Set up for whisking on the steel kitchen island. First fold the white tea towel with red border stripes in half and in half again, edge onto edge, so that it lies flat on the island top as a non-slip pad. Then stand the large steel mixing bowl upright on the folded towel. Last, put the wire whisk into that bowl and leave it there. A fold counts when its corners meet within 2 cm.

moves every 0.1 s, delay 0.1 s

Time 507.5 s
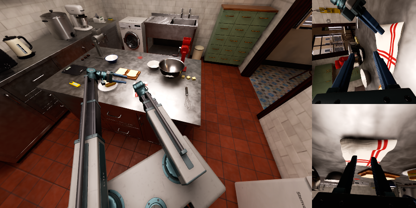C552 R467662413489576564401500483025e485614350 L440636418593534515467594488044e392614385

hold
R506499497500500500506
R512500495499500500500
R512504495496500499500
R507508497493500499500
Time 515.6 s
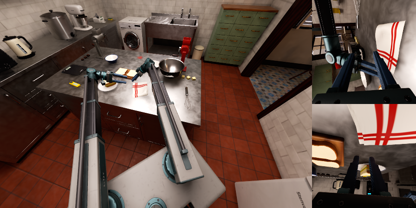C552 R445660448432573505492500400023e493614420 L440636418593534515467594488044e392614385

R500489499e499491501 L500489499e500491501
R500482499e499484501 L500482499e500484501
R500477499e500480501 L500476498e499480501
R500472499e501478500 L500472498e499478500
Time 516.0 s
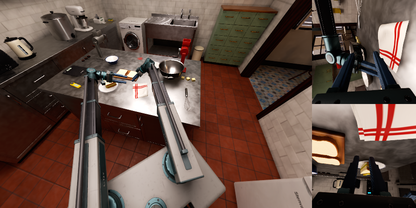C552 R445660448431573505492500400023e493614420 L440636418593534515467594488044e392614385

R500469499e503478500 L500469499e498478501
R500470499e502478500 L500470499e498478501
R500473499e500478500 L500473499e499478501
R500472499e500478500 L500473499e499478501
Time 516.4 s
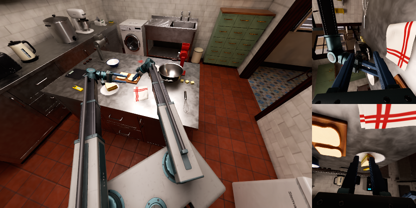C552 R445659448430571505492500400023e493614420 L440635418593533516469594488044e391614385

R500473498e500478500 L500473499e500478501
R500472498e500478500 L500472499e499478501
R500472499e500478501 L500472499e499478501
R500472499e500478501 L500473498e500478501
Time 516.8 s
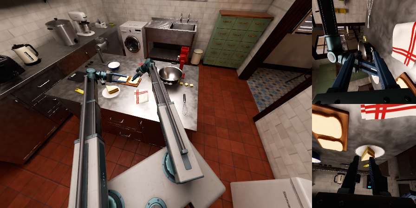C552 R444659448430571505492500400023e493614420 L440635418593533516469594488044e391614385

R500473499e500478501 L500473498e500478500
R500473499e499478501 L500474499e500478501
R500474499e499478501 L500475499e500478501
R500477499e498478501 L501478499e501478501
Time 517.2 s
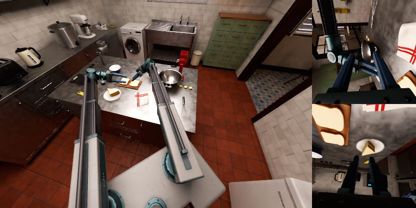C552 R445659448430572505492500400023e493614420 L440635418593533516468594488044e391614385

R500482498e497482501 L501483499e501482501
R500490498e498491501 L500490499e500491501
hold
hold
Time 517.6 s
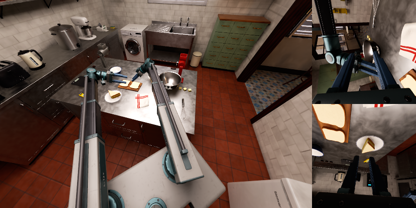C552 R445660448431573505492500400023e493614420 L440636418593534515467594488044e392614385

L500498498
hold
R500498499500500500532
R509502501499501497500 L496498498500499500500
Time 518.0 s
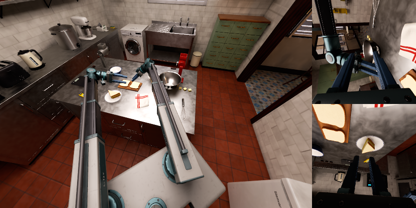C552 R445660448431573505492500400023e493614420 L440636418593534515467594488044e392614385

R522508502498503493500 L489498497500498500500
R537513504497506489500 L481498496500497500500
R549517506497509485500 L475498494500496500500
R556519508497510483500 L471499493500496500500
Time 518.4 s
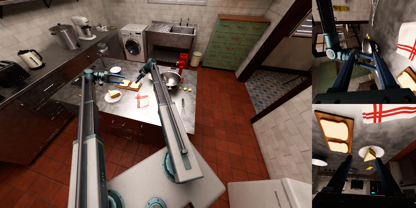C552 R459666450444582507484498401055e499614421 L433636417592534519468594486044e386614381

R558518508497511482500 L470499493500496501500
R558515508497511482500 L470498494500496500500
R560513508498512482500 L470498494500495500500
R560510508499512481500 L469498494500495500500
